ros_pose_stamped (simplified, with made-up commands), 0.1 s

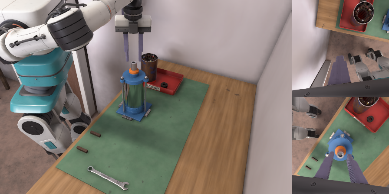R 448 -109 296, 0 0 -100, 100 3 0, 40. L 392 274 302, 0 0 -100, -12 -99 0, 0. Base. Camera 471 -867 737, 3 76 -65, 100 -2 2
right_pose: {position: {x: 0.4482, y: -0.1092, z: 0.2959}, orientation: {x: -0.696, y: -0.718, z: 0.001, w: 0.001}}
right_gripper: {position: 0.0398}
left_pose: {position: {x: 0.3918, y: 0.2743, z: 0.3018}, orientation: {x: -0.998, y: 0.058, z: 0.000, w: 0.001}}
left_gripper: {position: 0.0000}
base: {forward: 0.0000, left: 0.0000, turn_left: 0.000}

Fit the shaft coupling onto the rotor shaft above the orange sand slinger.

right_pose: {position: {x: 0.4344, y: -0.1114, z: 0.3251}, orientation: {x: -0.696, y: -0.718, z: 0.000, w: 0.001}}
right_gripper: {position: 0.0478}
left_pose: {position: {x: 0.3919, y: 0.2742, z: 0.3019}, orientation: {x: -0.998, y: 0.058, z: 0.000, w: 0.001}}
